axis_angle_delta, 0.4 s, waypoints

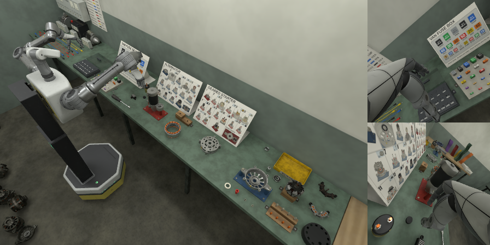R 613 -172 141, 0 0 -100, -18 -98 0, 24, tips 14 23 134, 17 78 135, 7 47 81, -11 43 72. L 432 457 305, 0 0 -100, -100 0 0, 104, tips 9 10 133, 25 -112 135, 6 -113 135, -11 -113 131. Base. Camera -172 -1344 1254, 49 43 -76, 67 -74 2

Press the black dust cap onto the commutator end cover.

right position: 0.0 0.0 -9.6; rotation: 0.67 -0.51 0.55 0.4; gripper: 2.4; thumb: 0.0 -0.1 0.0; index: 0.0 0.0 0.0; middle: 0.0 0.0 0.0; ring: 0.0 0.0 0.0
left position: 0.0 0.0 0.0; rotation: 0.99 0.15 0.01 0.1
base: 0.0 0.0 0.0
